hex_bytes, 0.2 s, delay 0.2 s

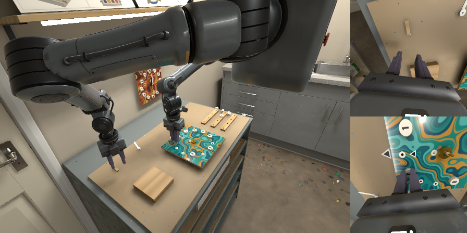R -38 566 710, 0 100 -1, 86 0 -51, 12. L -277 529 523, 0 100 0, 85 0 52, 36. Base. Camera 633, -4 52 85, 100 7 0

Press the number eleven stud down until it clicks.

7E57F77347FA8047FDDE48008008008008008009D4800800800
